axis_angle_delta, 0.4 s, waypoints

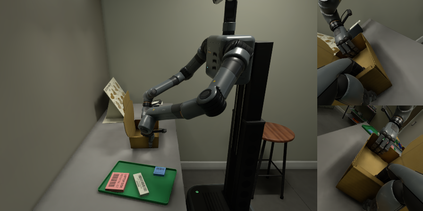R 514 -134 843, 5 6 -100, 16 98 7, 4, tips 16 36 122, 24 55 123, 6 58 123, -14 62 119. L 499 113 847, 2 -6 -100, -2 100 -6, 4, tips 16 -43 123, 25 -62 123, 6 -64 123, -14 -66 119. Base. Camera 486 1116 1462, -4 -94 -35, -100 5 -2

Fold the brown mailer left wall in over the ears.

right position: -0.4 0.0 0.2; rotation: -0.12 -0.99 -0.01 0.3; gripper: 0.0; thumb: 0.4 2.9 -1.3; index: -0.1 -1.5 -0.7; middle: 0.0 -0.6 -0.2; ring: 0.0 -0.1 0.0
left position: -0.4 -0.1 0.3; rotation: 0.13 -0.99 0.10 0.3; gripper: 0.0; thumb: 0.5 -2.6 -1.3; index: 0.0 1.3 -0.5; middle: 0.0 0.6 -0.2; ring: -0.2 0.2 0.0
base: -0.2 0.0 0.0
